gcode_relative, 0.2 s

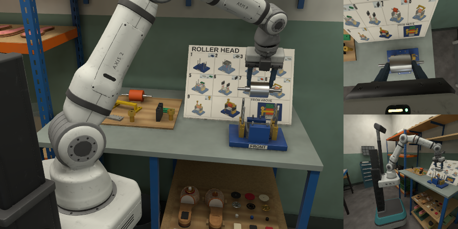R 583 -321 214, 33 9 -94, 28 -96 1, 60. Base. Camera -446 -480 547, 83 38 -41, 42 -91 1

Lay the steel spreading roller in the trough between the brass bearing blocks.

G91 G1 X-1.3 Y-8.9 Z-30.4 A0.4 B-0.1 C0.1 S49.7
